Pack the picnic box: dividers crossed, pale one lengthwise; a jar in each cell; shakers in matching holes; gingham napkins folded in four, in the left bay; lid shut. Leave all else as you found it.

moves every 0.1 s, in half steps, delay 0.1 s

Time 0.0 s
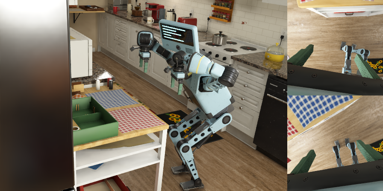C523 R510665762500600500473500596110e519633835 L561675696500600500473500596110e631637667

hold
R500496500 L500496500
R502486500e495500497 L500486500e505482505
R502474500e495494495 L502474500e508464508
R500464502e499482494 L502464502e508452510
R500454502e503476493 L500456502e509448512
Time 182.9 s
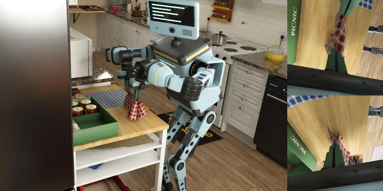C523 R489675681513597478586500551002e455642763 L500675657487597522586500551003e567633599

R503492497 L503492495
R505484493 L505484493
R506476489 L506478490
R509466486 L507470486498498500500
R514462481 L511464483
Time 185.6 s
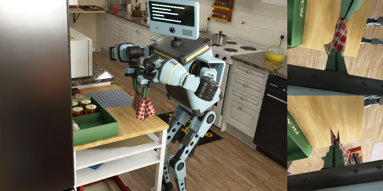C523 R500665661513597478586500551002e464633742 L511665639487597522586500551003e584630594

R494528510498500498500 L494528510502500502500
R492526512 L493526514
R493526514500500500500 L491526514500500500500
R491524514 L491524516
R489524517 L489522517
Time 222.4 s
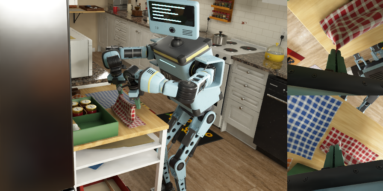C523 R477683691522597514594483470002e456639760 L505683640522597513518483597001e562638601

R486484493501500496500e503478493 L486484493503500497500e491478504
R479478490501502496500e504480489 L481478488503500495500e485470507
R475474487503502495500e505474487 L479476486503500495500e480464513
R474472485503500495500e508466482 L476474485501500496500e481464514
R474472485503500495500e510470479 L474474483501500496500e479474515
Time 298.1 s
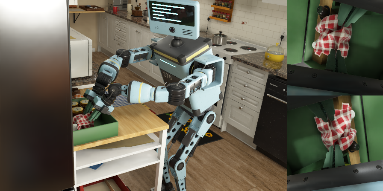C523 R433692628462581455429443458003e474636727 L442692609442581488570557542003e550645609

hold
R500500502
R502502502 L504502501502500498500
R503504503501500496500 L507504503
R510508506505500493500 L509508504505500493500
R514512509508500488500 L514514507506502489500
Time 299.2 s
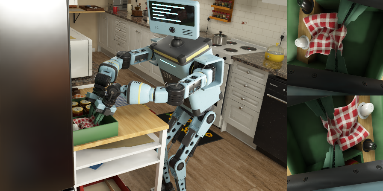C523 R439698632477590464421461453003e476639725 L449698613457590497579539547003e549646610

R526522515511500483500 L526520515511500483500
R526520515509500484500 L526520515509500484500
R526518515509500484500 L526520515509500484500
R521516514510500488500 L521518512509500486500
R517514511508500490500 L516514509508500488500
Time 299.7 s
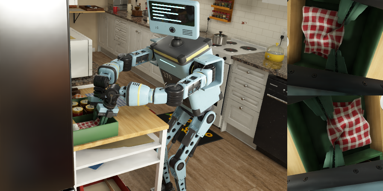C523 R446703636492596472416478450003e478642723 L456704617472596506584522550003e548647611

R511510506505500493500 L511508506505500493500
R507504505503500495500 L509504502501500496500
hold
R500500500 L500500500
hold
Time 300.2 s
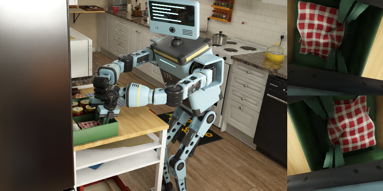C523 R449705638496597476415484450003e480643722 L459705617477597508585516550003e548648612

hold
R500500500500500500520 L500500500500500500519
hold
L500498500
hold
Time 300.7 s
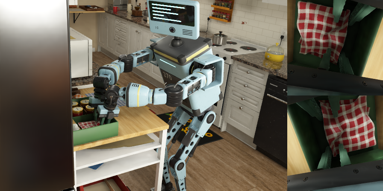C523 R449705637496597476415484450023e480643722 L458705618477597508585516550022e548648612

hold
R500498500
R500496500 L500496500
R500490502 L502490502
R500482502 L502484502
R500474502 L502476502e503482495
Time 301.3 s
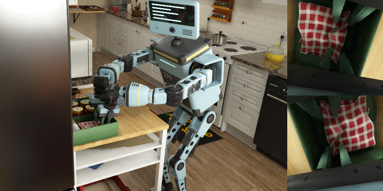C523 R449704638496597476415484450023e480642722 L459704618477597508585516550022e548647612

R502470502 L502468500
R502468500 L502468500
R502470498 L500472502
R500480500 L500480500
R500488500 L500488500
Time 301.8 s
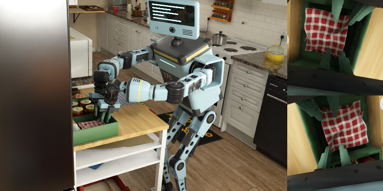C523 R449696638496597476415484450023e478638723 L459697618477597508585516550022e548643611

L500494500
R500498500
hold
hold
R500492500 L500494500
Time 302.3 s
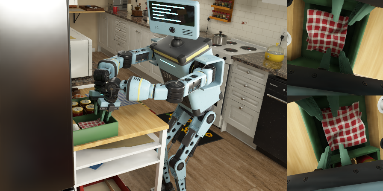C523 R449694638496597476415484450023e478637723 L459695618477597508585516550022e548642611

R500482502 L500484502
R501468506 L503466503
R503456512500500500503 L506456507500500498503
R502450536 L511454524
R500458564503500497503 L519460547499500496500
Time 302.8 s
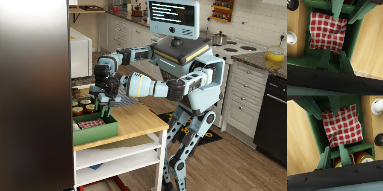C523 R449687639496597476415484450023e476633726 L460688619477597508585516550025e548639610

R496472583505500497500 L521474557498500492500e500478500
R499486588507500496500 L521488559498502492503
R498494593508500498500 L521496559500502492500
R498494593508500498503 L522496561498502492500
R498496593509502496500 L520496565498502492500
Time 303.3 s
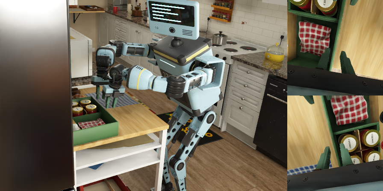C523 R449680663497598481415487449029e461626748 L465682635483598507586511550028e548635610

R498498593509502496500 L521498567499500494500
R496500593507500496500e479488580 L516502566499500494500
R496502593506500499500e483488580 L514506564499502494504
R495506591506500499500 L510508563499502494500
R493512590506500499504 L507512560499500494500
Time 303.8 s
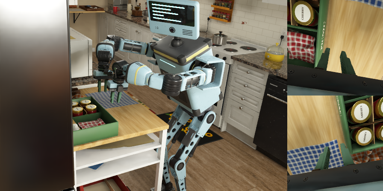C523 R448680688499599487414492450029e454623770 L470682653489599505587507548032e544634614

R491514588506502499500 L505514560499500494500e473498526
R491516590506502499500 L503516563e471498529
R493518590506500499500 L502514563499500496500
R493518590506500499500 L502516563499500496503
R491518588 L502516563499500496500
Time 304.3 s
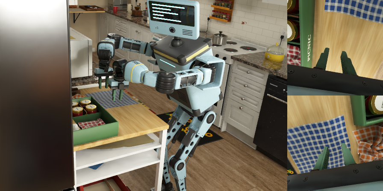C523 R447684712499600491414495450033e453624792 L471686670493600504587504548032e537635621

R491516588504500499503 L503518563499500496504
R493516590506502499500 L502516563499498496500
R493516588506502499500e521504569 L502516563499498496500
R493516588506500499500 L503516559497500495500
R493518588506500499500 L502518557
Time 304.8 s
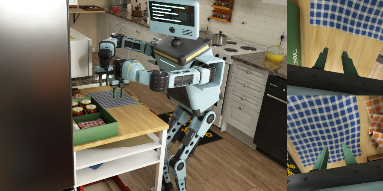C523 R445689737500600495413498451036e458627813 L472691688497600503587501549036e529637632

R490526586506502499500 L501524561499500496500e477506544
R491538580 L501536561499500496500e476510548
R492554567502500502500 L499548553498500498500
R493566553 L499558541
R495562532502500502500 L499558523500500500500
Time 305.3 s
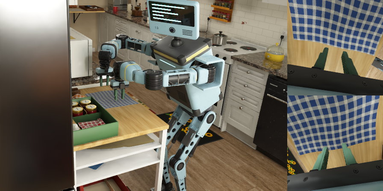C523 R443699758500600499413499451036e466633830 L472700703500600500587500549036e523641644

R497552515 L500552510
R499538504 L499536504
R500524502 L500522500
R500510500 L500510500
hold
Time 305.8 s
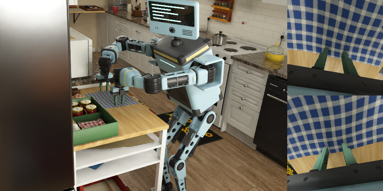C523 R442710761500600500413500451036e468637832 L472711705500600500587500549036e522647648

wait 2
R500500500 L500502500
R500504500 L500504500
R500506500 L500506500
R500506500 L500506500
R500508500
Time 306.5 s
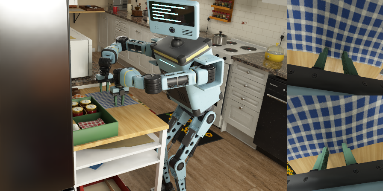C523 R442711761500600500413499451036e468637832 L472711705500600500587500549036e522648648

L500508500
R500506500500500500497 L500508500500500500497
hold
L500506498
hold
hold
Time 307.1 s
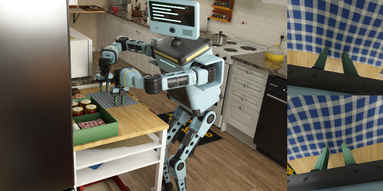C523 R442711761500600500413500451033e467637832 L472711705500600500587500549034e522648648

L500506500500500500497
R500504500
hold
R498506500500500500495 L500506500500500498497
hold
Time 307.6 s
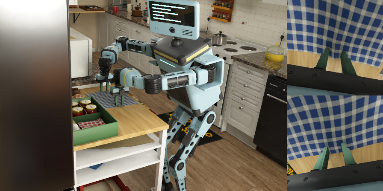C523 R442711761500600500413500451033e467637832 L472711705500600500587500549028e522648648

L500506500500500500500
hold
R500506500500500500495 L500506498500500500495
hold
hold
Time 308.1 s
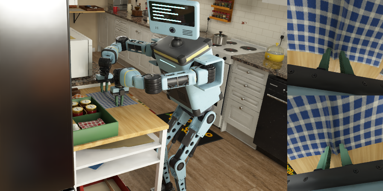C523 R442711761500600500413500451024e467637832 L472711705500600500587500549023e522648648

hold
R500506500500500500495 L500508500500500500495
hold
L500506500
hold
R500506500498500498495 L500506500500500500495
hold
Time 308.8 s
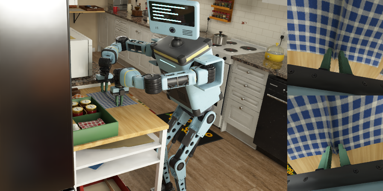C523 R442711761500600500413500451014e467637832 L472711705500600500587500549014e522648648

R498506502500500500500
hold
R500506500500500500496 L500508498500500498496
hold
R500506500500500500497 L500506500500500500497
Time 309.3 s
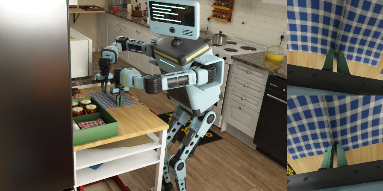C523 R442711761500600500413500451010e467637832 L472711705500600500587500549010e522648648

hold
hold
hold
R498506500500500500495 L498506498500500500495
hold
L500508500
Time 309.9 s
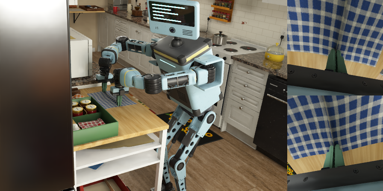C523 R442711761500600500413500451002e467637832 L472711705500600500587500549002e522648648

hold
L500506500
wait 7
R500502500 L500502500
R500496500 L500496500
R500484500 L500484500
R500470500 L500472500
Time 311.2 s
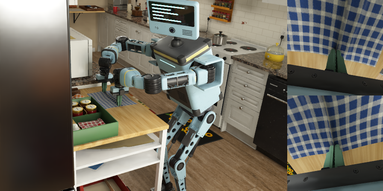C523 R442711761500600500413500451002e468637832 L472711705500600500587500549002e522648648

R500458502 L500460500
R500452502 L502452498500500498500
R500448500 L500446498
R500448500 L500446498
R500448500 L502448500
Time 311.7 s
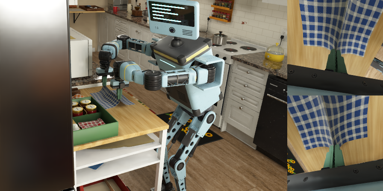C523 R442698761500600500413499451002e469634834 L472698705500600500587500549002e522642647

R502448500502502498500 L504448499e500466498
R508450492 L508450492
R515454486 L515454486
R522458479500498500500e494480491 L524460480
R529464475 L531466475500498498500
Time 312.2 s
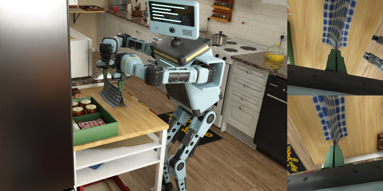C523 R445684759500600500413500451002e468631833 L474684703500600500587500549002e523634645

R535472472 L535472472
R534478470 L536478470
R536486468500498500500 L538486467
R539494465 L540494467
R541500464 L542500466500498500500
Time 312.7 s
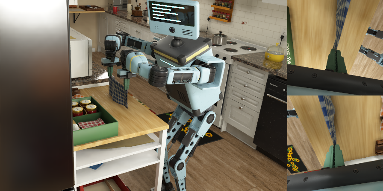C523 R453678752500600500413500451002e465627828 L483678696500600500587499550002e528631635

R539502465 L541502464e529498457
R539502465e484486467 L541502464e530498459
R539502465 L541502464e532498460
R539500465500498500500 L541502464e533502462
R539502465 L539502465
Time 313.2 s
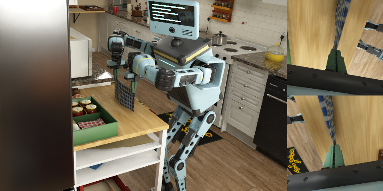C523 R464678742500600500413500450002e461624819 L494678686500600501586500550002e536631623

R539504465 L539502465
R539500465 L541502464500498498500
R539502465 L541504464
R537506463 L537506465
R526514461e489492451 L526512461
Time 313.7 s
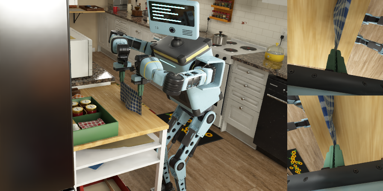C523 R475678732500600500414500450002e457622807 L505679677501600501586499551002e546633612

R512520461500498498500e494484454 L512520461
R488524466501498496500e494492464 L490524465501500496500
R469524472503500495500 L471524471503500493500
R462526476503500493500 L460526476503500493500
R462528478503500495500 L460526478503500495500
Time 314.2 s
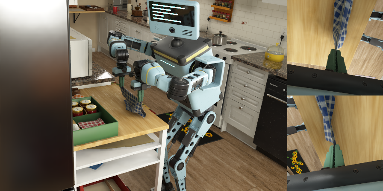C523 R474684722503600502414504449002e455620796 L505685666504600502586495551002e552637607

R465532479503500497500 L463530479e493510506
R467534479502500498500 L465534479502500500500
R467536479502500498500 L465536481502500498500
R465536481502500498500 L465536481
R465536481 L465534481502500500500
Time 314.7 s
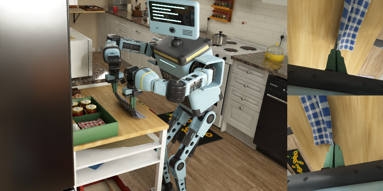C523 R464693716507600505414508449002e453626790 L495694661508600504586491551002e550641609

R467536481 L467536481
R467536481 L467536481500500500500
R467536481500500500500 L465536481
R467536479 L465536481
R467536479 L467536481
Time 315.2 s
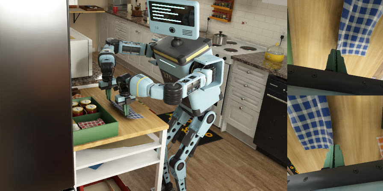C523 R455703710508600505414509449002e452632784 L486704655509600505586490551002e547646612

R471530482 L472528484
R477522487 L477520487
R484512491 L482512492
R491508496 L490508494
L495504497
